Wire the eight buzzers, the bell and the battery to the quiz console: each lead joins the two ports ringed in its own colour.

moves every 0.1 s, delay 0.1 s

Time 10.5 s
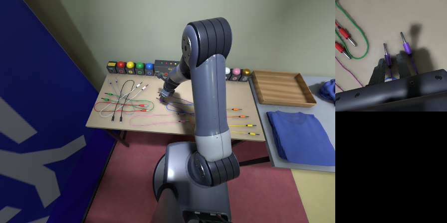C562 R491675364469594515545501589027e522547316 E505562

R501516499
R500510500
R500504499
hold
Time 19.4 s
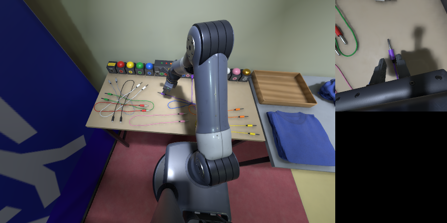C562 R495671376467594509527501596025e526550320 E505562

hold
hold
R497509500500502500500
R493519501500504500500
R494523501500504500500
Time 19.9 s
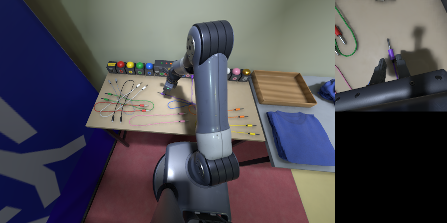C562 R495672376467594509528501596025e526551321 E505562

R497521501
R500515500
R500509499
hold
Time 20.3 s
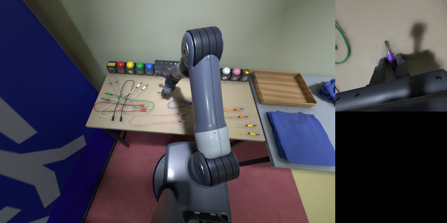C562 R493681376468594510532501595025e524556325 E505562

hold
R500502499500500500475
hold
hold
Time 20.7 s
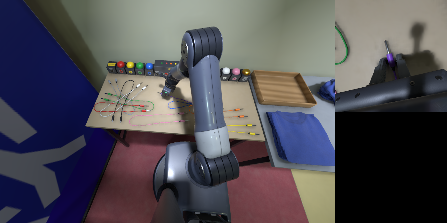C562 R493681377468594511532500595017e523556325 E505562

hold
hold
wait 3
R502495498500501501500
R504486498500502501500
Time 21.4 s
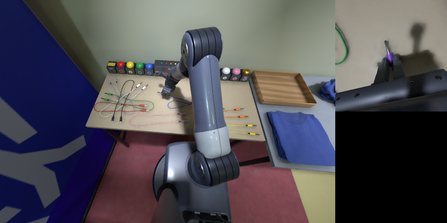C562 R493681377468594511532500595012e524556325 E505562

R512475500500505500500
R522469501499508500500
R536476503500513500500
R547488505500517500500
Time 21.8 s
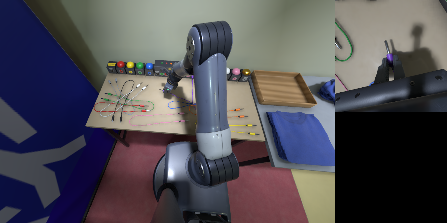C562 R498672377468594513539501592012e528550320 E505562

R552497506500520500500
R555499506500521500500
R556500505500521500500
R555500505500521499500
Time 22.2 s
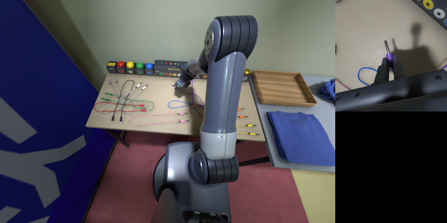C562 R520668380473594521563501577012e538546317 E505562

R556500506500521499500
R557500506500521500500
R557500506500521500500
R558500506500522499500
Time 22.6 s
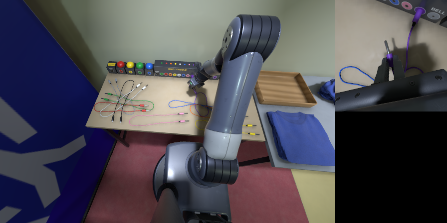C562 R544668383481594528584501554012e549545317 E505562

R558500506500522499500
R559501506500522500500
R559502508500523500500
R555505511500522499500
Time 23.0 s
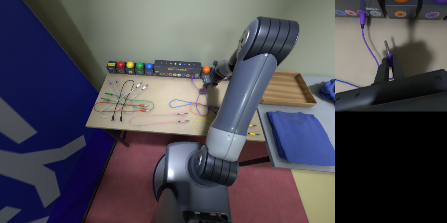C562 R572668386492594533598501519012e562548317 E505562

R541512517500518499500
R525518522500514500500
R511516519500508500500
R503510511501503499500
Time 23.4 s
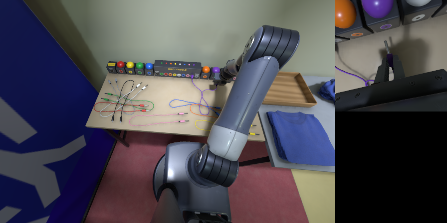C562 R587672393500594534600501496012e566554321 E505562

R500505505501501499500
hold
hold
hold
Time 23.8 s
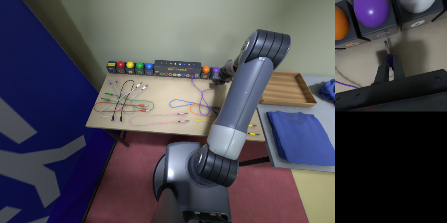C562 R588675396502594534600500493012e566557324 E505562

hold
hold
R499500499
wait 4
R500501502
R501502506499501500500
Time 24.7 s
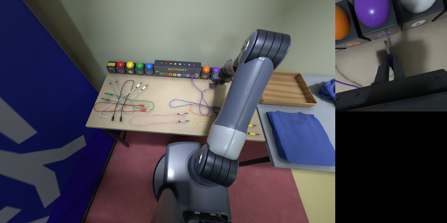C562 R587675396502594534600500493012e566557324 E505562

R501502509
R501500510
R500500511
R500501512501500500500
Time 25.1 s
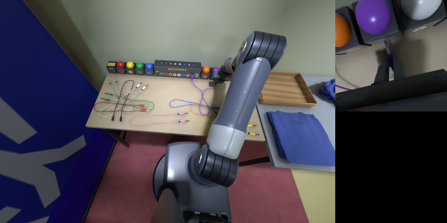C562 R588675400502594533600500492012e566560326 E505562

R501500513502500500500
R501499513
R501499513
R501499513
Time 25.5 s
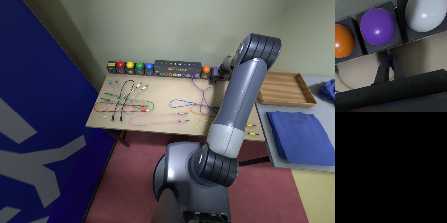C562 R588675405502594533600501492012e566562328 E505562

R501499513
R501499511
R501499510503500500500
hold
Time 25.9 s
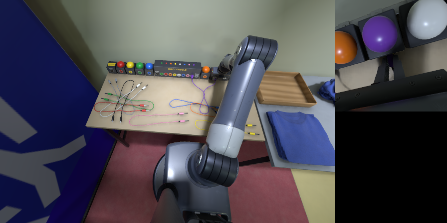C562 R588675408502595533600501492012e566564330 E505562

hold
R500499505502500499500
R500499501500500499510
R500499500500500500509
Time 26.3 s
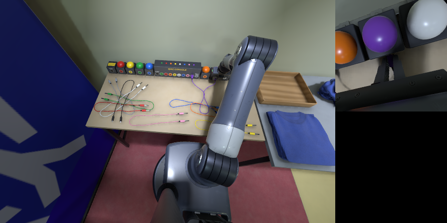C562 R588675408502595533600501492012e566564329 E505562

hold
R500501498
hold
hold
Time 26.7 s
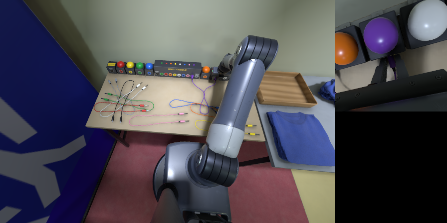C562 R588675407502595532600501492021e566564329 E505562

hold
R500493496500501500500
R500486492500503500500
R499478483500511500500
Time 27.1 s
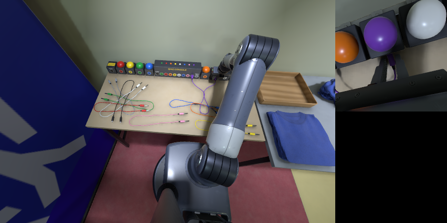C563 R588673406502595532600501491021e566563328 E505562

R497474474500520500503
R496480467500530500500
R496490463500538500500
R496495462500541500500
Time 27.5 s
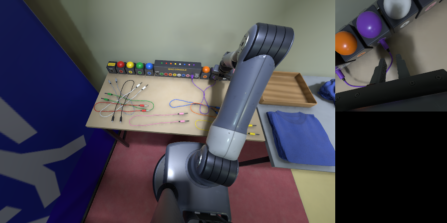C562 R587664393516594529587500451024e560549319 E505562

R496496461500543500500
R496499459501543500500
R496501457501545500500
R496503457500545500500
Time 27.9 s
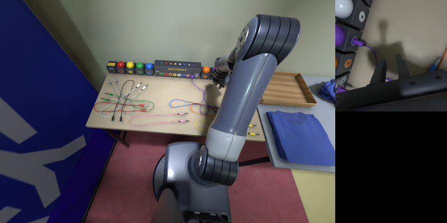C562 R585663375530594514540501408024e555544314 E505562

R496506456500545500500
R495510454500545500500
R495512454500543500500
R495514454500542500500
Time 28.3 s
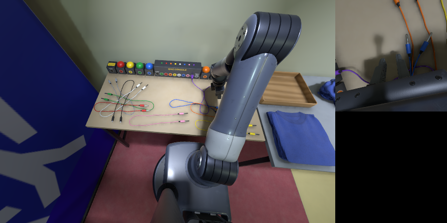C562 R583665358533594495483501402024e553543313 E505562

R496514458500540500500
R497512466500532500500
R498508477500521500500
R499504488500511501500
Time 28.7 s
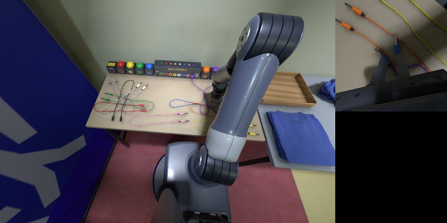C562 R582670342527594479436501423024e555543313 E505562

R499502496
hold
hold
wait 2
R502510495500502499500
